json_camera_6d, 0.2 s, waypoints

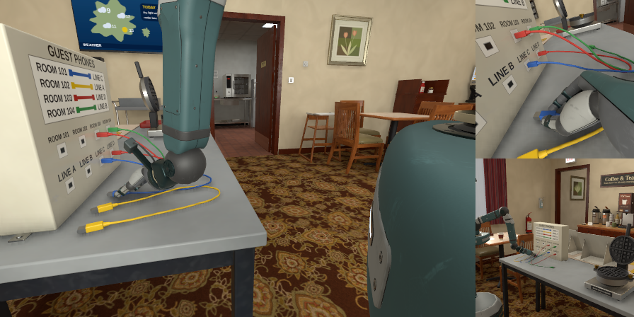R -282 80 539, -83 55 12, -5 -28 96, 1, tips 17 36 124, 16 60 125, 6 44 66. Base. Camera 1023, 0 -96 -28
{"arm": {"position": [-0.282, 0.080, 0.539], "rotation": [-0.561, -0.788, -0.255, -0.048, -0.276, 0.960], "gripper": 0.001, "thumb": [0.017, 0.036, 0.124], "index": [0.016, 0.060, 0.125], "middle": [0.006, 0.044, 0.066]}, "base": [0.000, 0.000, 0.000]}

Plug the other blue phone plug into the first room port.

{"arm": {"position": [-0.278, 0.050, 0.527], "rotation": [-0.560, -0.788, -0.255, -0.047, -0.277, 0.960], "gripper": 0.000, "thumb": [0.017, 0.047, 0.120], "index": [0.017, 0.049, 0.121], "middle": [0.006, 0.044, 0.064]}, "base": [0.000, 0.000, 0.000]}
